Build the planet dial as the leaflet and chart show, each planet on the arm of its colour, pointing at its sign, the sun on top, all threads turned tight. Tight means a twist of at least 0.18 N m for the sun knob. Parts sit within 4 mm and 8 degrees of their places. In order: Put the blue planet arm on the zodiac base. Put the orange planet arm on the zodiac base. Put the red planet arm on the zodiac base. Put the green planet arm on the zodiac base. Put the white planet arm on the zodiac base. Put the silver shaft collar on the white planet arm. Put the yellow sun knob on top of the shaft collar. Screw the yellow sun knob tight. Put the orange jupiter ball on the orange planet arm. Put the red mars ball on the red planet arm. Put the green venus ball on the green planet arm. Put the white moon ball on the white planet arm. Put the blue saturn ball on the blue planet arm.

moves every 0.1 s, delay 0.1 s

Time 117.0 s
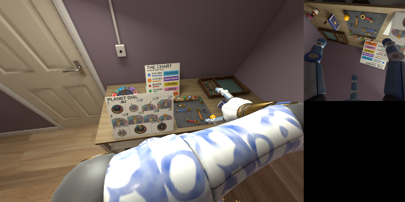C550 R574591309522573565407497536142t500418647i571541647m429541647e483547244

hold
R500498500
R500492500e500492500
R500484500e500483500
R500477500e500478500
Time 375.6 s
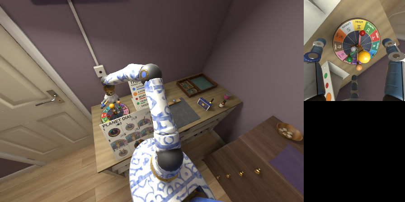C550 R424664370486599499432491573142t500418646i571541646m429541646e497568336

R511501504500500499500t500513500i489494500m510494500
R523501507500501499500t500512500i490494500m510494500e515498502
R535502511500503499500t500509500i491495500m510495500
R545503514500504499500t500506500i490494500m510494500
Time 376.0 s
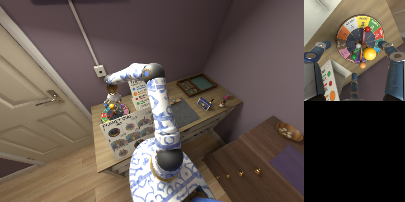C550 R431665372487599499433492573123t500431647i560535647m440535647e501567336

R549503516499503498500t500504500i490494500m510494500
R551503516499503498500t500505500i491495500m510494500
R551503517500504498500t500506500i490494500m510494500
R552503516500504498500t500508500i490494500m510494500e529497498
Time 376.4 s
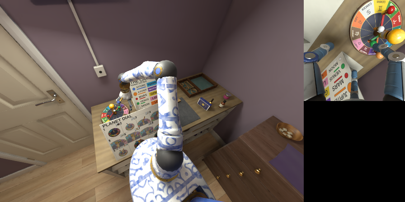C550 R454666379489599500437493577097t500439647i548527647m453527647e515563335

R552504516499504498500t500508500i490494499m510494498
R552504517499504498500t500509500i490494494m510494494
R551503516500503498500t500509500i490494490m510494490
R551504516500503498500t500508500i490494488m510495488
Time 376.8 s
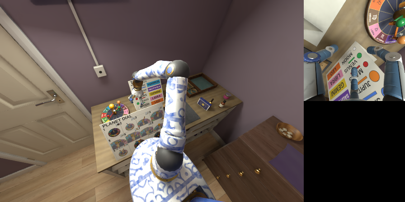C550 R476668386491600499441495581069t500450647i534519641m467519641e527563334

R551506516500504498500t500510495i496498494m504498494
R550509516500504498500t500511491i497498496m503499496e523507501
R549513516500504498500t500512488i499499498e522510503
R549516516500504498500t500509494i497499498m502498498e520512504
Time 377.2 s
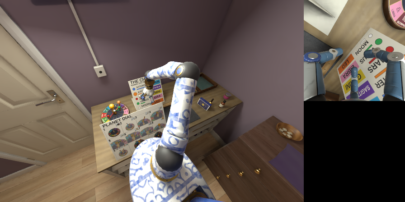C550 R497672392493600499446497584051t500464638i528516634m473516633e536566334

R548517516500504498500t500505502i494497497m506496497e519513504
R548517516500504498500t500498501i500500499m500500499e519515504
R549518515500504498500t500500496m499501500e518516504
R549518515501504498500t500500496m497502501e518517504
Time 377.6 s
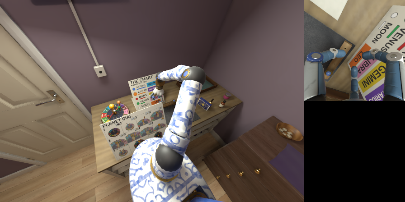C550 R518679399495600499450499587046t500467636i526515632m474515632e545572336

R548517515501503498500t500501497e518518504
R548517515501503498500e517519505
R549518515500504498500t500501499e516521505
R547517515501504498500e516523505
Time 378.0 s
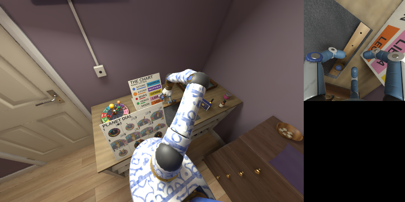C550 R536686404497600499454499589047t500468633i527516632m473516632e551578337

R546517515501504498500t500500499
R539514512501503498500
R527510509501502498500
R514505505
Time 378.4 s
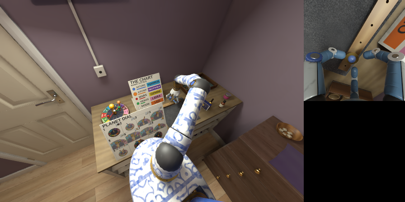C550 R554692409499600499458500591047t500468633i527516632m473516632e557588339

R506502502
hold
hold
hold
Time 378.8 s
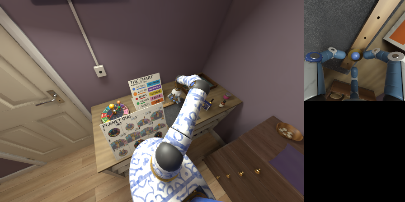C550 R557693410500600500459500591047t500468632i527516632m473516632e557591340

hold
R499505500
R498511501
R498514501500501500500
R499515501
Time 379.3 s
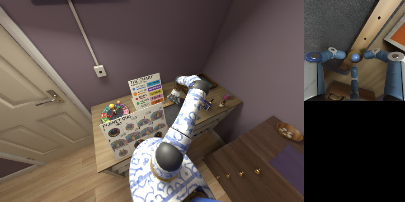C550 R556695411500600500459500591047t500468632i527516632m473516632e557592340

R500512500
R500508500
hold
hold
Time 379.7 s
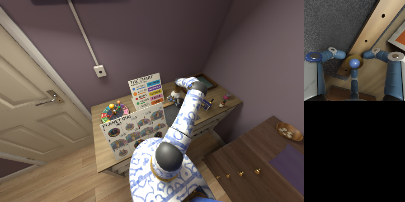C550 R556700411500600500459500591047t500468632i527515632m473516632e557595342

Ri500501501
hold
Rm500501501
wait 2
R499500499i501501502m499501502
R499499499t500502500i498499501m502499501
Rt500504500i496498500m504498500
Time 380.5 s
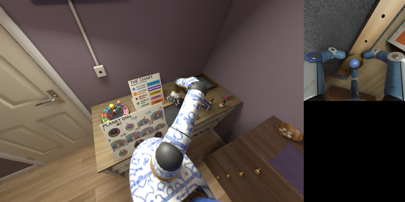C550 R556700411500600500459500591047t500469632i527516633m473516633e557594342

R499500500i495497500
Rt500503500i495497500m505497500
Rt500502500i499499500m502499500
Rt500503499i498498498m503498498
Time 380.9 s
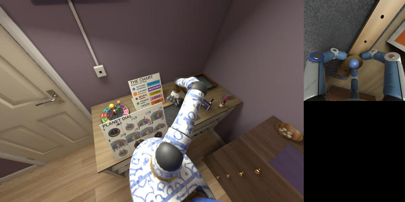C550 R556700411500600500459500591037t500473632i522513633m477513633e557594342

Rt500505498i495497497m505497497
Rt500501500i499499500m502499500
Rt500499501m500500501
Rt500501500i497499499m502499499
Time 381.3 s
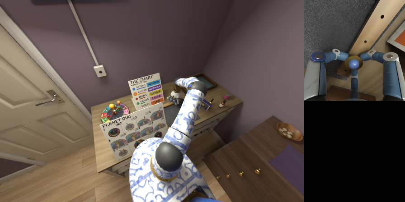C550 R556700411500600500459500591031t500475632i520511632m480512632e557594342

Rt500505498i493497497m506496497
Rt500501501i501501501m499500501
Rt500501501i500500501m500500501
Rt500503500i499499500m502499500
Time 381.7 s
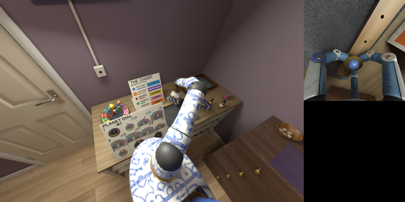C550 R556700411500600500459500591026t500478632i517510631m482510631e557594342

Rt500504498i495497498m505498498
R500498500t500505498i494496497m506496497
R500497500i497498499m503498499
R500496500t500501500i501500500m500500501
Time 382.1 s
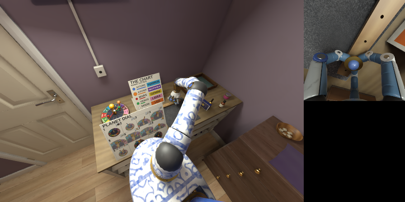C550 R556700411500600500459500591017t500482631i513508630m486508630e557594342

R500495500t500500501i500500501
R500494499i500500501
R500492499
R500491500
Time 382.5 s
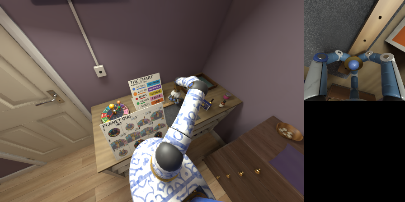C550 R556698410500600500459500591018t500482632i514508631m486508631e557593341

R500490500t500502501i499500502m500500502
R500491500t500501500i499500500m500500501
R500493500t500504499i496498498m504498498
R500496500t500505497i494496495m507496495
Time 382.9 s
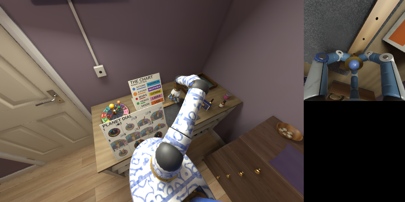C550 R556694411500600500460500591017t500483632i513508632m486508632e557590340

R500498500t500503499i497498498m504498498
Rt500502499i498498499m503498499
Ri499499500
Rt500502500m501499500
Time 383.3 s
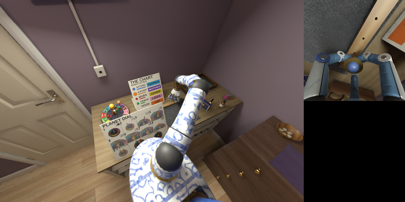C550 R556693410500600500460500591008t500486631i510506629m490506629e557590340

Ri500500501m500500501
R499499500i499500501
R494497498t500501499i498499499m502499499
R486494496t500503499i496498498m503498498
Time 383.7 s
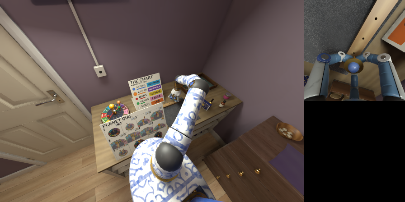C550 R555693410500600500460500591006t500488631i509505630m491505630e556589340

R474489492m504498498
R465484488i497498499e489478495
R458482486499501500500t500502499m503498499e487478495
R456481486t500503499i497498499
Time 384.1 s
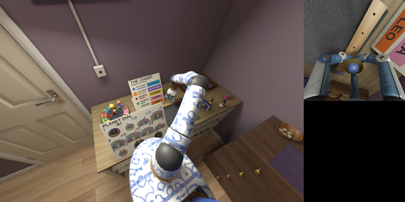C550 R541687406501600500460500592002t500490630i507504630m492504630e552581338

R456481485i496498498m504498498
R455481485499501501500t500503499
R455481485t500503499i495498498m505498498
R455481486500501500500
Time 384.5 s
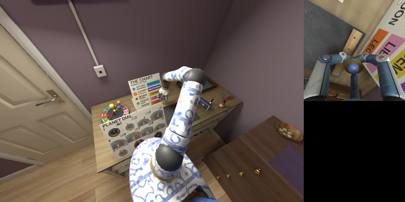C550 R522679400500600500462500592002t500490631i507504630m492504630e543571336

R455481485500501500500t500504498i495498497m505497497
R456481485i494497497
R456481485499501500500e482488495
R456481485
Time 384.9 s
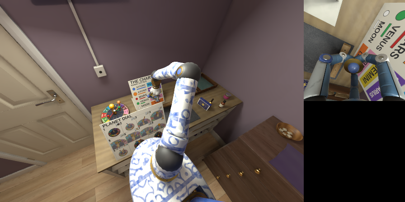C550 R504671394501600501463500593001t500491631i507504631m492504631e534564333

R458481486499501501500t500503498i495498497m505497497
R460483487i496499497m504498497
R470488490t500501500i498500499m502499499
R481492494
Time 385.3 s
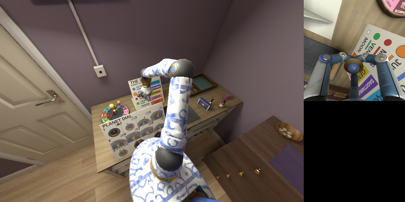C550 R488664389500600500464500593001t500491632i507504631m492505631e526560331

R491495497
Ri499500499m501499499
Rt500501499
hold
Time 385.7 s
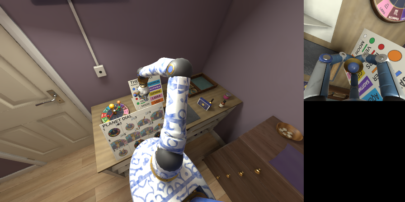C550 R485663388500600500464500593002t500490632i507505631m492505631e525559331

Rm502499499 B500501500
B501507500
Ri497499498m503498498 B502519500
Rt500502499 B503532500
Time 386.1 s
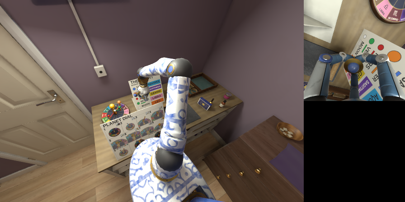C551 R485663388500600500464500593002t500490632i507505631m492505631e525560331

B504542500
B505548500
B505551500
B505549500
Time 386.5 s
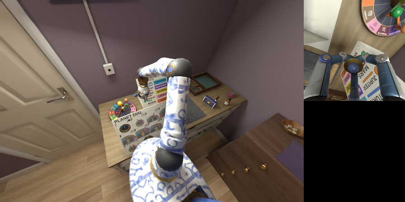C550 R485663388500600500464500593002t500490632i507505631m492504631e527559332

B505543500
R501500501500501500500 B504534501
B502522500
R501500500500500500500
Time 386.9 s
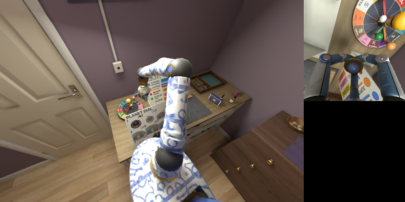C550 R485663389500600500465500593002t500490632i507505631m492504631e527559331

hold
hold
hold
hold
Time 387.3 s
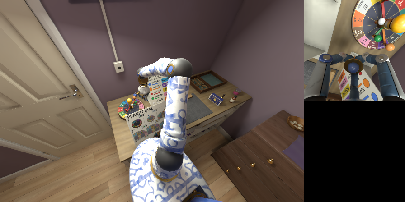C550 R485663388500600500464500593002t500490632i507505631m492504631e525559331

hold
hold
hold
R495500506
R489500514
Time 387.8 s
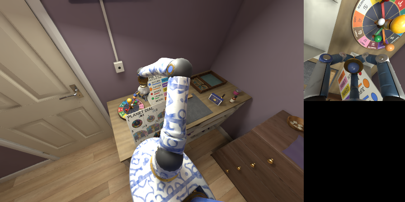C550 R485663388500600500464500593002t500490632i507505631m492504631e525559331

R480500526500501500500
R473499535501502500500
R468500540
R466501541501502501500
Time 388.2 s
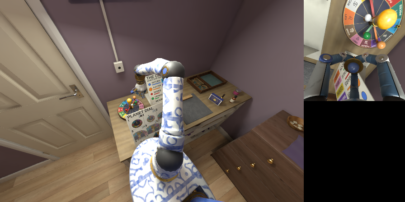C550 R478663398500600500466500594002t500490632i507505631m492504631e519567338

R463507534
R459514523502502501500
R456521511
R453525503502501500500
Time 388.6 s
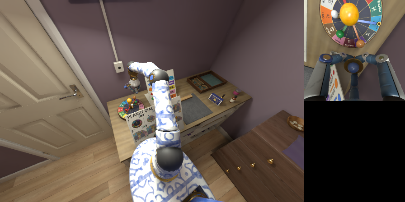C550 R462666412499600500468500595002t500490632i507505631m492504631e505582347

R452529499502502500500e467532504
R453530497
R461530498501501501500
R469528498501501501500
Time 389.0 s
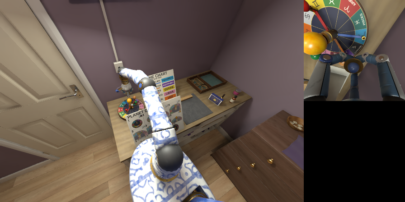C550 R443678413500600501470499595002t500490632i507505631m492504631e490597349

R482523499
R492515500
R498507500
Rt500501499i498498498m503500498
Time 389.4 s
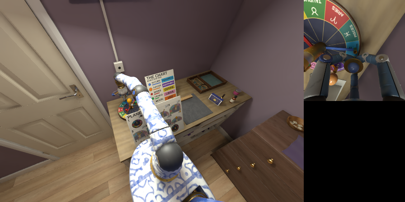C550 R434687413499600502471498596002t500490632i507505631m492504631e482607348

hold
hold
Rt500502499i497498498m503499498
R500500500t500503498i496498497m504498497
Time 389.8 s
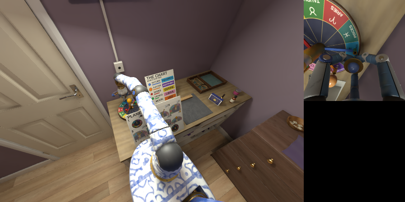C550 R434688413499600502471498596002t500490632i507504631m493505631e483607348

Ri495498497m504497497
hold
hold
R500501500i496498498
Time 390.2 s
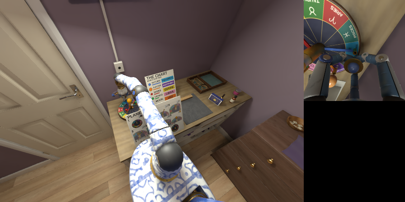C550 R434688413499600502471498596001t500491632i507504631m493505631e482607348

R499504500t500502499
R499507500
R499508500
R499507500i497499498m503498498
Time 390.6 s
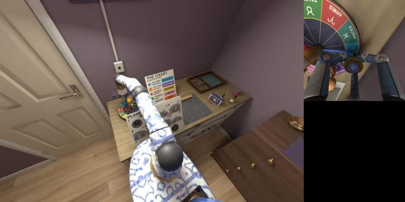C550 R433690413499600502470498596001t500490632i507504631m493505631e482608348

R499507500
R500506500t500501499
R500504500i498500499m502499499
hold
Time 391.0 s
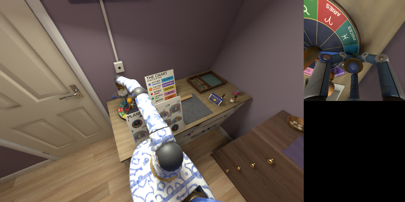C550 R433693413499600502470498596002t500490632i507504631m493505631e481611348

Rm503498498
Rt500502499i497499498
hold
hold
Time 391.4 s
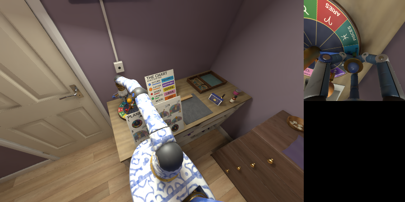C550 R433693413499600502470498596002t500490632i507504631m492505631e481611348

R500501500
hold
R500502500
R501502500i498499499m502499499
Rt500501500i499500500m501500500
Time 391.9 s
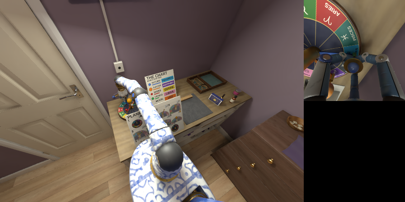C550 R433694413499600502470498595002t500490632i507504631m492505631e481611348

Rt500499500i501500500m499500500
Rt500498500i501501500m499501500
Rt500498500i502501500m498501500
Rt500497500i502501500m498501500
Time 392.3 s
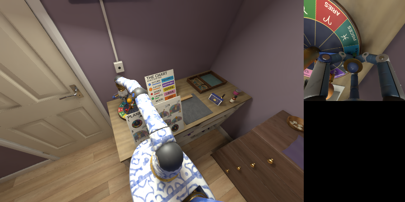C550 R433694413499600502470498596005t500489632i508505631m491505632e481612348

Rt500494500i506503500m495503500
Rt500489500i511506500m490506500
Rt500486500i515508501m486508501
Rt500486500i514508501m486508501
